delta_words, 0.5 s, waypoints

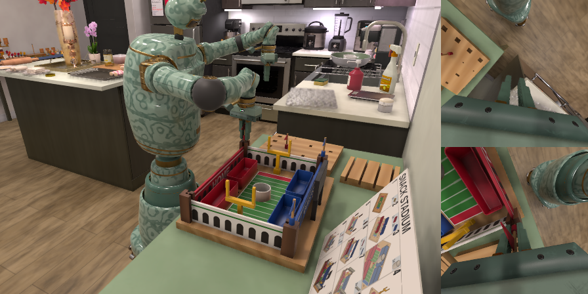R 90 434 1060, -1 100 0, -78 0 62, 12. L 221 299 1471, -1 100 -1, -4 0 100, 15. Base. Camera 566, 0 41 91, 100 0 0

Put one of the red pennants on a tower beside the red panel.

R down 12 tipaway 0 close 12 L right 0 B500500500
